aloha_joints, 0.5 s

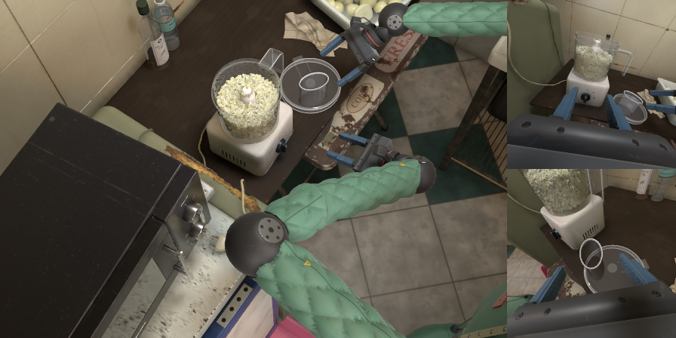R joints 86 75 -95 101 129 -38 -55, 808 -428 145, 44 69 -57, 84 -53 1, 99. L joints 110 1 -114 121 33 -105 128, 647 -188 228, 96 6 -26, 6 -100 0, 50. Torso joints 567. Camera 344 486 1632, 28 -32 -90, -81 -58 -5
[1.913, 0.012, -1.995, 2.114, 0.582, -1.839, 2.230, 0.45, 1.496, 1.300, -1.656, 1.760, 2.254, -0.669, -0.960, 0.90, 0.567]

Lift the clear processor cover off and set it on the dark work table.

[1.913, 0.012, -1.995, 2.114, 0.582, -1.839, 2.229, 0.45, 1.523, 1.327, -1.618, 1.771, 2.243, -0.729, -0.921, 0.90, 0.567]
